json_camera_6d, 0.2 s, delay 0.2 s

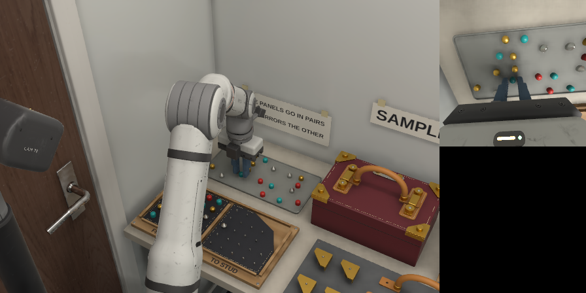R 58 65 1493, 5 76 65, 84 32 -44, 20. Camera 1849, -5 -76 -65
{"arm": {"position": [0.058, 0.065, 1.493], "rotation": [0.543, -0.567, 0.619, 0.839, 0.324, -0.438], "gripper": 0.020}}

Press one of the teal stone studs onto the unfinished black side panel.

{"arm": {"position": [0.058, 0.070, 1.497], "rotation": [0.543, -0.567, 0.619, 0.839, 0.324, -0.438], "gripper": 0.020}}
